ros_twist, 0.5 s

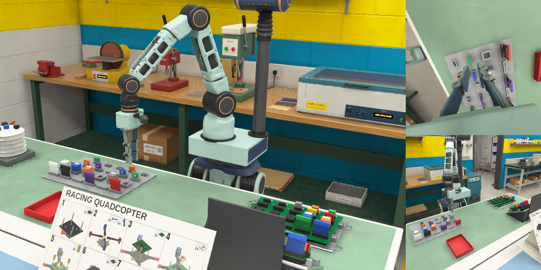R 361 -197 112, 0 0 -100, 100 1 0, 23. Base. Camera 1628 828 744, -83 -47 -32, -50 87 2

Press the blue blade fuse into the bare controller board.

twist: {linear: {x: -0.018, y: -0.102, z: -0.044}, angular: {x: 0.02, y: 0.00, z: -0.02}}
gripper: {position: 0.023}
cmd_vel: {linear: {x: 0.000, y: 0.000}, angular: {z: 0.000}}
